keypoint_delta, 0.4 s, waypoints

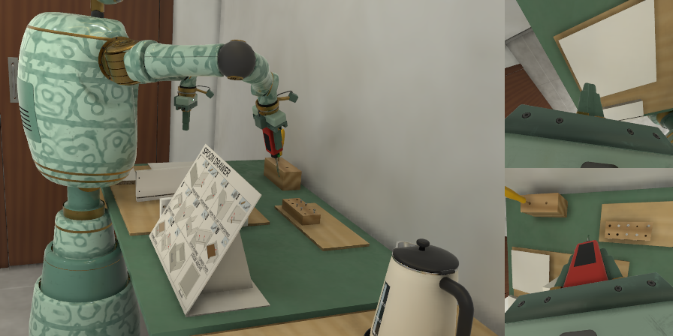R 93 413 1707, 20 90 38, 60 19 -77, 42. L -219 467 2076, -1 100 3, -23 3 -97, 0. Base. Camera 644, 2 28 96, 100 -7 0

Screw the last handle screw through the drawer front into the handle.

R608494458483530432452513434 L500500500 B500500500
